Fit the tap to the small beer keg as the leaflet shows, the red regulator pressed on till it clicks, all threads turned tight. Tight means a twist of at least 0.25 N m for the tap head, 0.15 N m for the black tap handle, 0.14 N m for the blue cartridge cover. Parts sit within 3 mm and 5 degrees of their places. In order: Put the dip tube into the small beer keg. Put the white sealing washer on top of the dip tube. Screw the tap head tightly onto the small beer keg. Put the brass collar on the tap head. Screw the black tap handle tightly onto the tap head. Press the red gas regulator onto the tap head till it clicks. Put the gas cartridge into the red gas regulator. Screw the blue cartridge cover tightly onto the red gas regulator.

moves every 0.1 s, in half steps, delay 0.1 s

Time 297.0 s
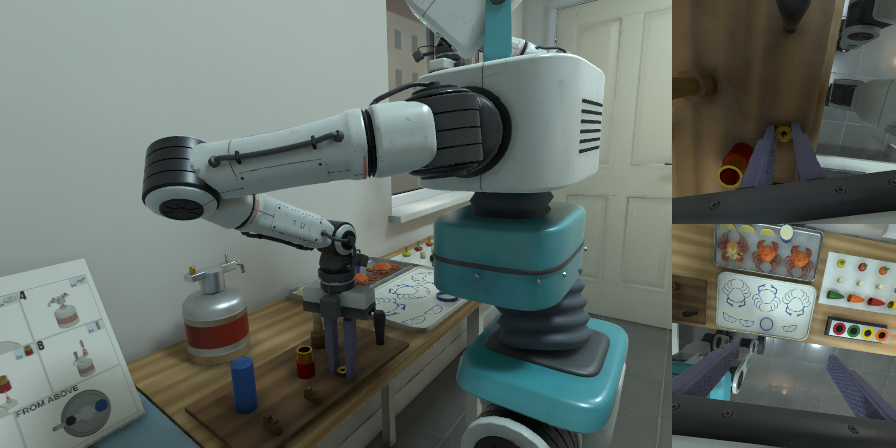C511 R578492529500600500565500576128e644460518 L498607420500600500590500457022e454507368

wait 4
L497476501500498500500
L494448503500492500500
L482430513500476500500
L469422522498460499500
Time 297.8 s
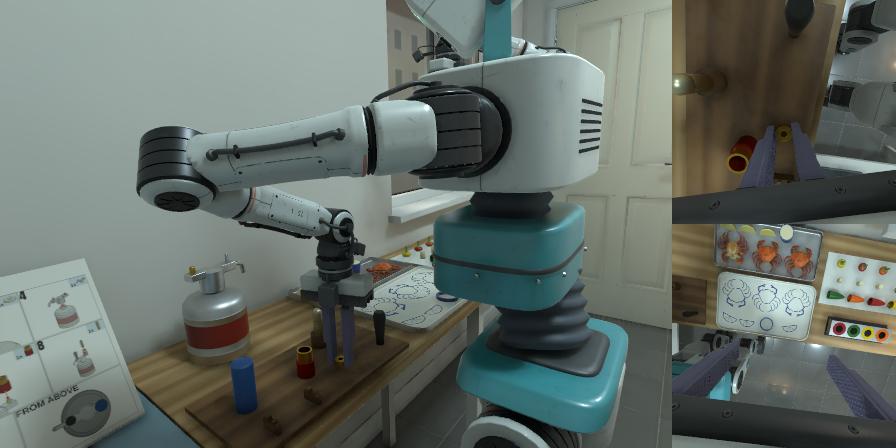C511 R578492529500600500565500576128e644460518 L497600421500600500592500462022e454504367

L456424530498446499500
L443432537499438502500e501466494
L437442543499436502500e499468502
L433446545500434500500e501472510
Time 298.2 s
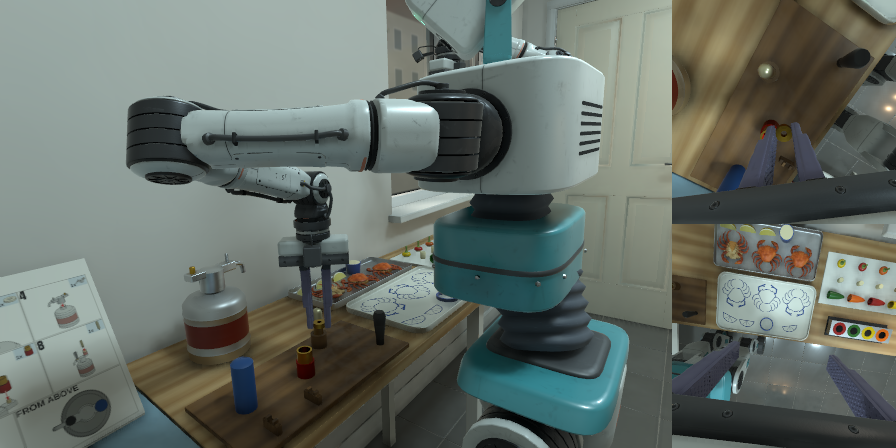C511 R578493529500600500565500576128e644460518 L486584428500600500600500504022e454496363

L430450548500434500500
L431450546502436501500
L431448546501436503500
L431450546499436502500
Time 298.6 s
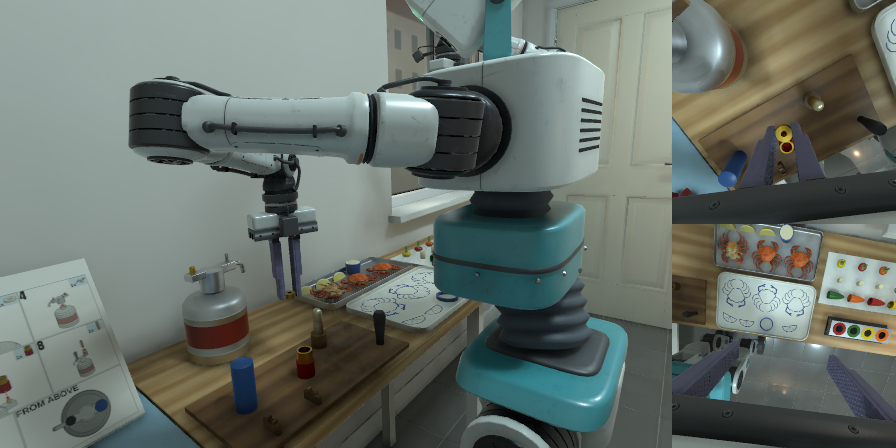C511 R578493529500600500565500576128e644460518 L471572438501600500585499552022e454491366

L430450548500436500500
L431450546502436501500
L431448546501436503500
L431450546499436502500e510472547
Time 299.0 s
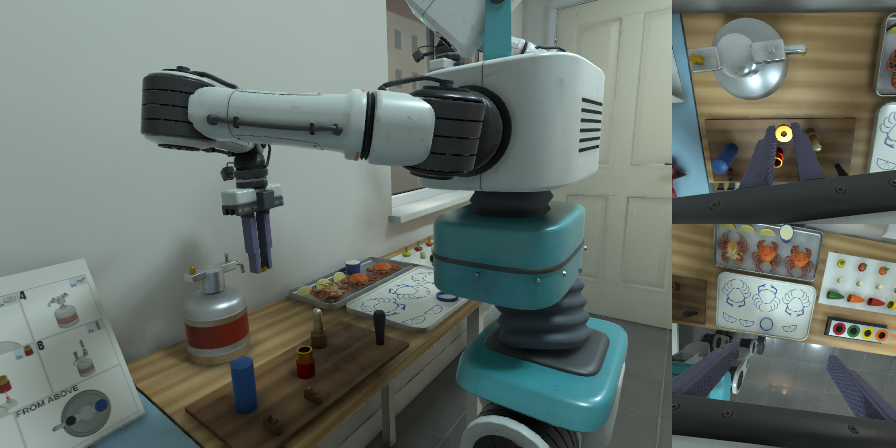C511 R578492529500600500565500576128e644460518 L455560449501600500549499587022e455487373

L436454544499440502500e512476548
L440456542501446503500
L446464536501460503500
L452474528501474503500
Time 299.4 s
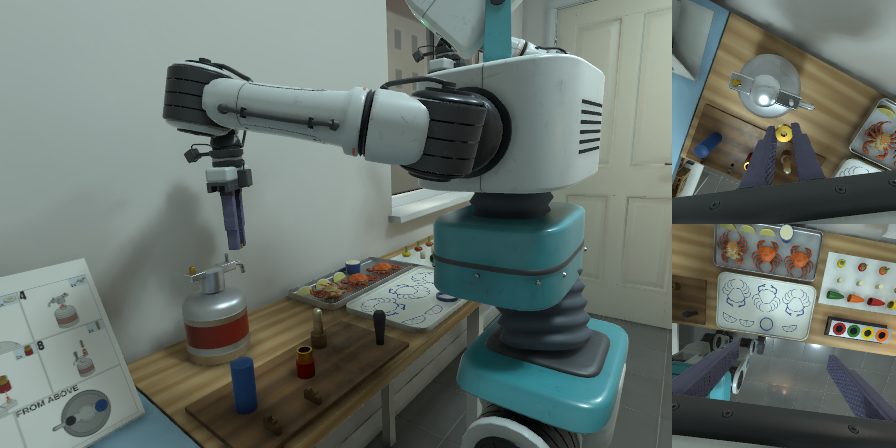C511 R578492529500600500565500576128e644460518 L442550459501600500507500600022e457482384

L465486522502486501500
L477498517500494500500
L488502509
hold
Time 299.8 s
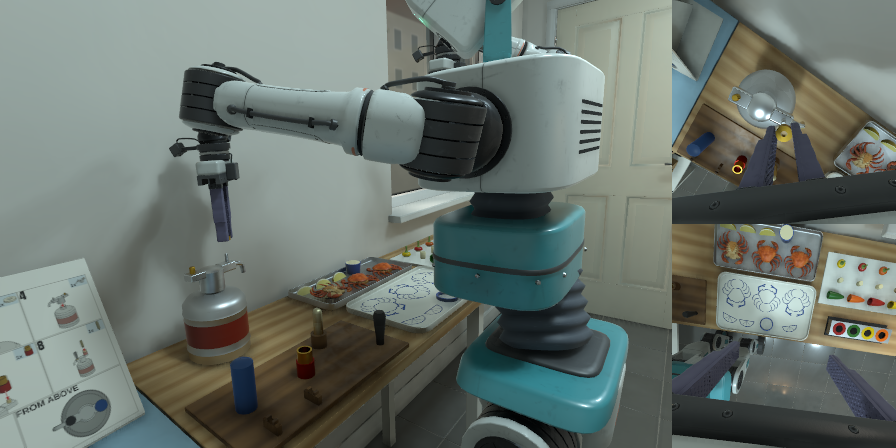C511 R578492529500600500565500576128e644460518 L435548463501600500497500600022e460482392

hold
hold
L499514497
L499528497
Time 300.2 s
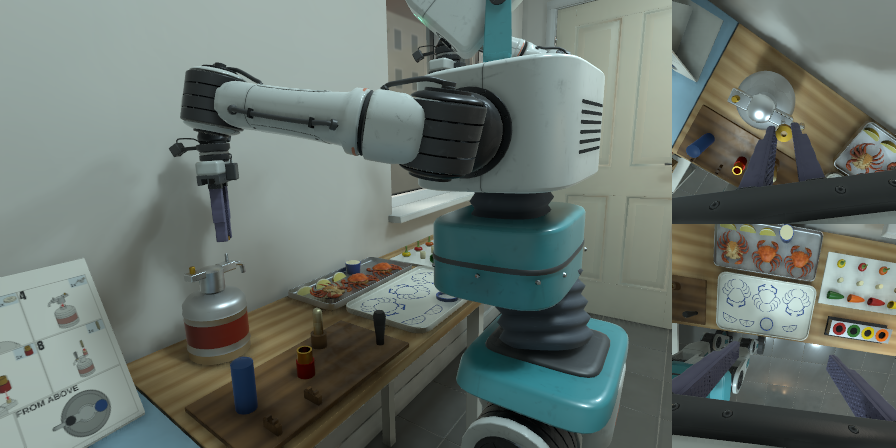C511 R578492529500600500565500576128e644460518 L435548463500600500498500600022e460482392

L501532498499500502500
L501526498
L500522500
L500520500
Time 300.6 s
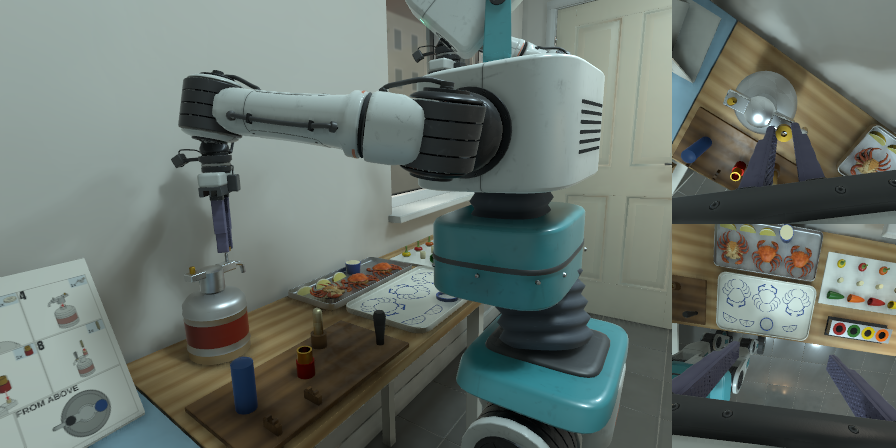C511 R578492529500600500565500576128e644460518 L435554463499600500498500600022e459485392

L500520500
L500518500
L500516500
L500516500
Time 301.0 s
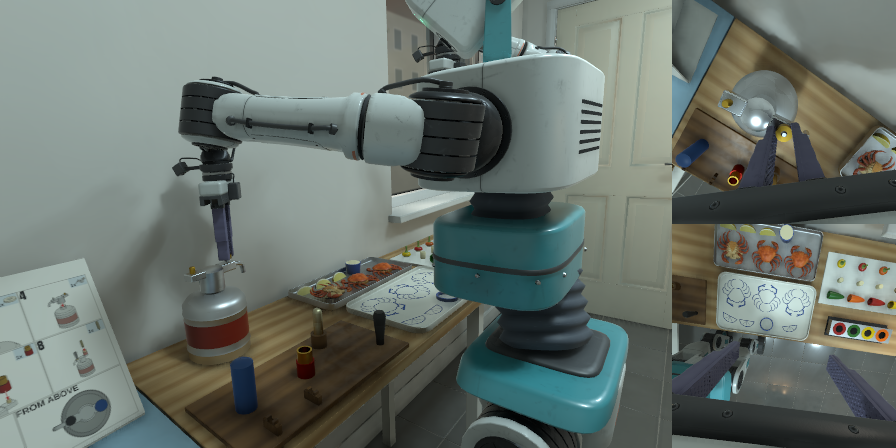C511 R578492529500600500565500576128e644460518 L435559463500600500498500600022e459487392

L500510500
hold
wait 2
L500502500500500500518
hold
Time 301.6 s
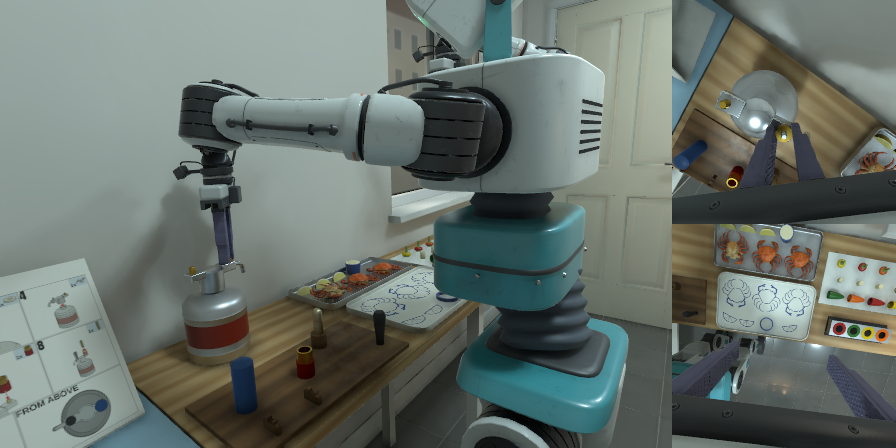C511 R578492529500600500565500576128e644460518 L435560463499600500498500600022e458488392

hold
hold
L500496500
L503478499
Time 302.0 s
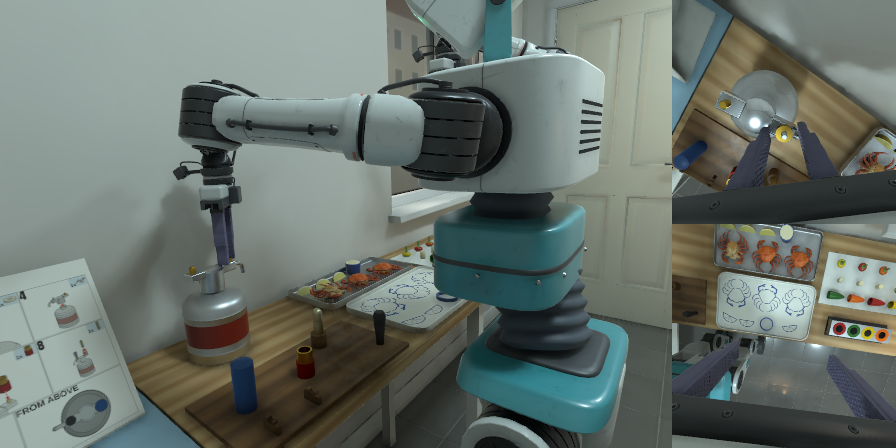C511 R578492529500600500565500576128e644460518 L435561463499600500498500600040e458488391

L510458499500502500512
L535454494500504500500
L563460489500508500500
L584480485500512500500
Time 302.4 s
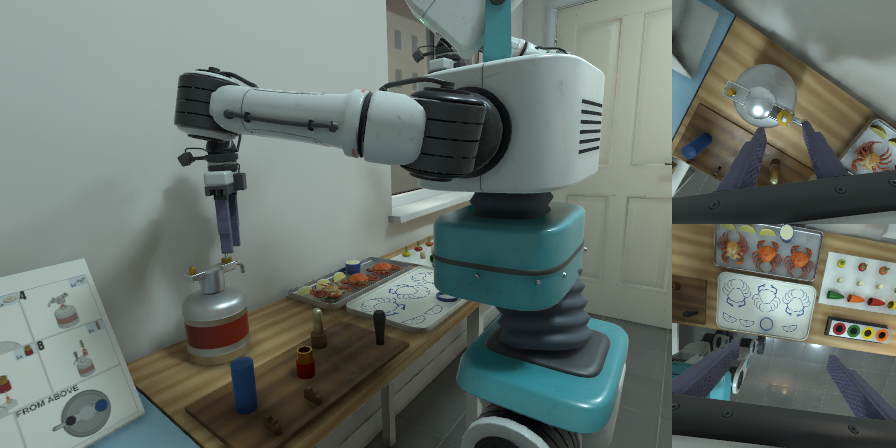C511 R578492529500600500565500576128e644460518 L440552462499600500500500600052e458484390

L595500482501516498500
L597516483499518497500e497492480
L596526485499516497500
L594536484499516497500
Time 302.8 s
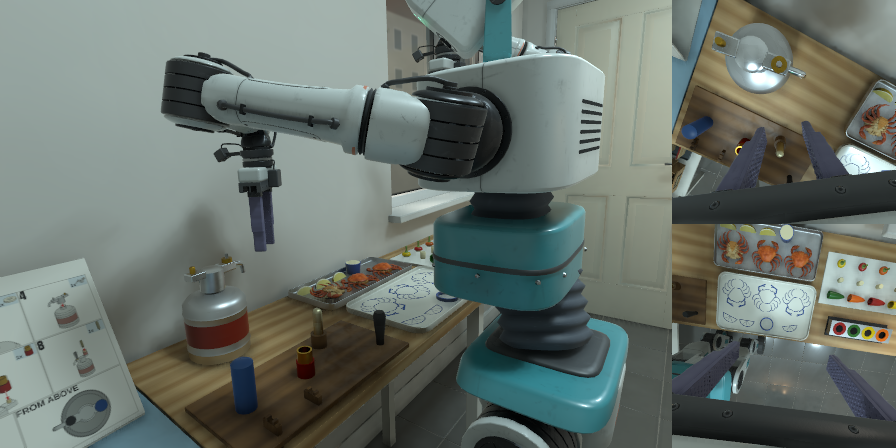C511 R578492529500600500565500576128e644460518 L461553458499600500512500599052e457481383

L591542485499516497500
L588548485500516500500
L587550484500518500500
L586548486499518497500
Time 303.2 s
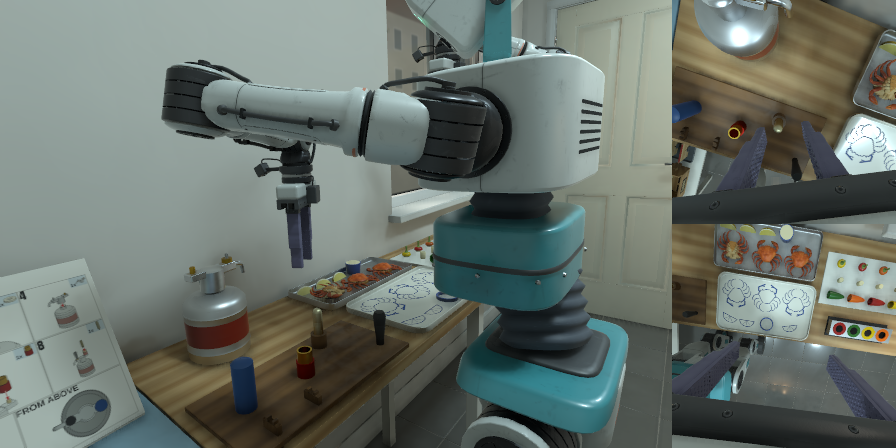C511 R578492529500600500565500576128e644460518 L481563454499600500525500597052e457483384

L586550486499516497500
L584550485500516500500e507514536
L584548485500516500500e511516543
L578544488499514497500e510520540
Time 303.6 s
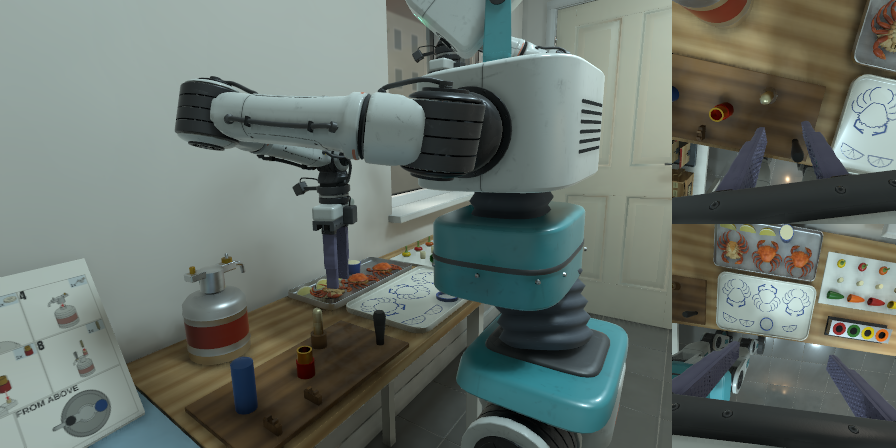C511 R578492529500600500565500576128e644460518 L500574451499600500537500593052e458487390

L570540489499512497500e513520542
L559534489500510500500
L546528491
L533520493501502498500
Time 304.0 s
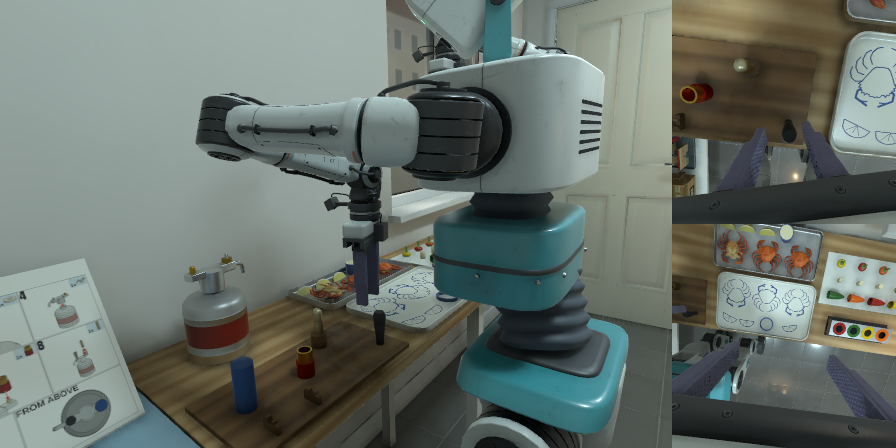C511 R578492529500600500565500576128e644460518 L515582448500600500545500589052e461491400

L524514495
L513508498
hold
hold
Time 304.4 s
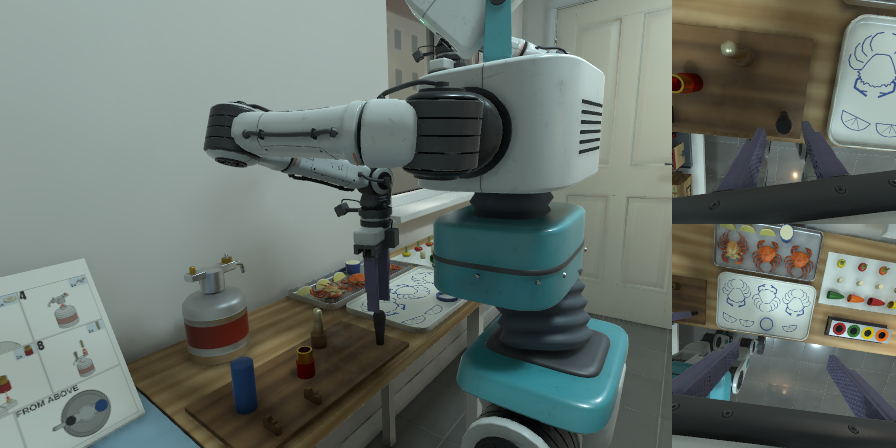C511 R578492529500600500565500576128e644460518 L519585448500600500545500589052e463493403

hold
L500518500
L500534500
L500540500
L500536500
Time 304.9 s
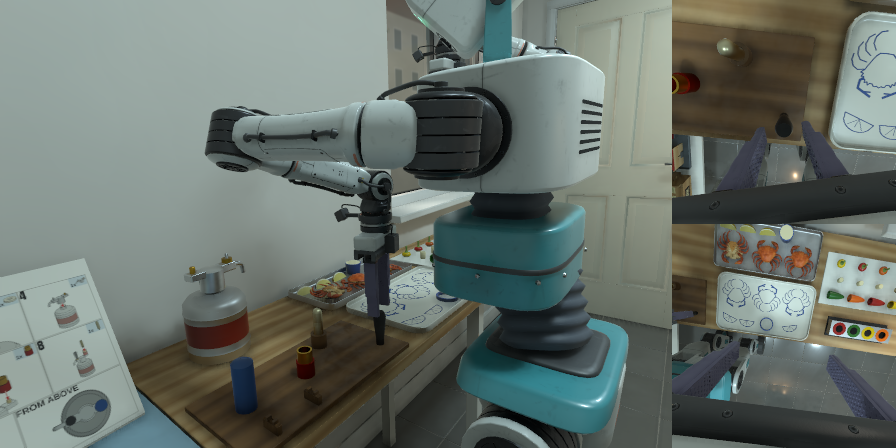C511 R578492529500600500565500576128e644460518 L519589448501600500545500589052e463496404

L500530500499500502500
L500524500
L500514500
hold
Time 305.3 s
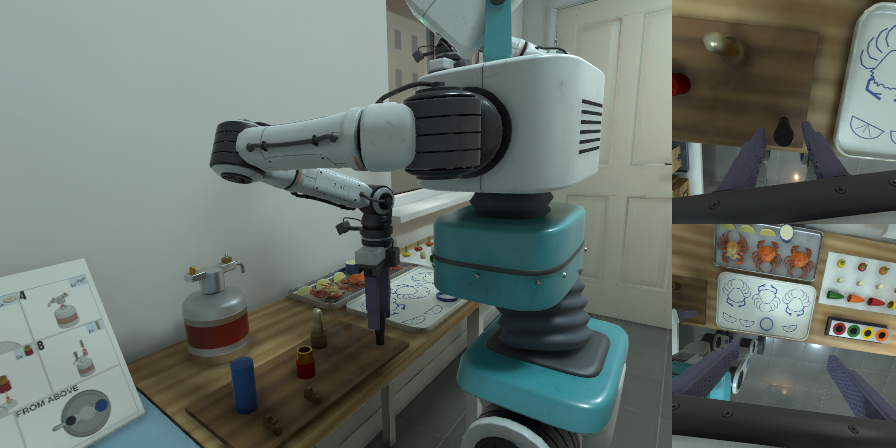C511 R578492529500600500565500576128e644460518 L519596448500600500545501589052e464500405

hold
L500498500500500500460
L500500500500500500460
L500500500500500500460
hold
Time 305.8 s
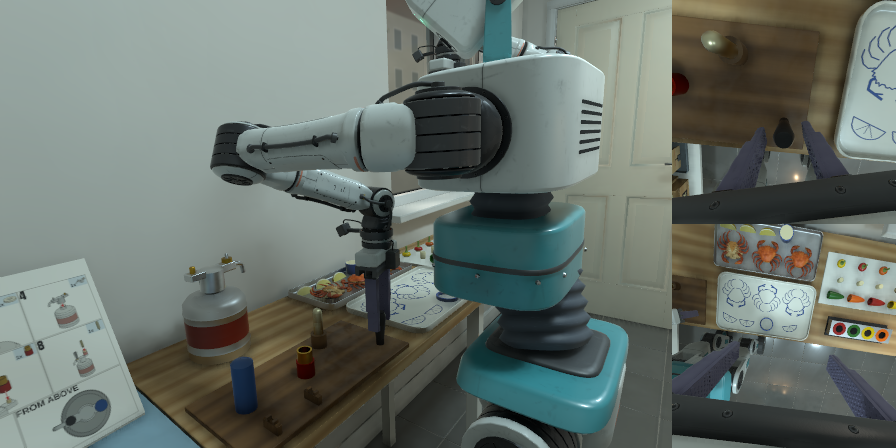C511 R578492529500600500565500576128e644460518 L519596448500600500545500589048e464501405

L500500500500500500462
hold
hold
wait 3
L497476501
